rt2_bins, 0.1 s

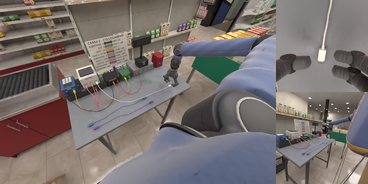R 516 -747 48, 0 -9 -100, 100 -3 0, 37, tips 0 -30 159, 15 29 160, -15 29 160. Base. Head -36 50. Camera 116 -56 784, 52 -38 -77, -59 -81 0

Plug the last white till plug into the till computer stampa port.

0 128 128 128 128 128 128 199 128 130 128 128 125 128 128 125 128 128 128 128 128 128
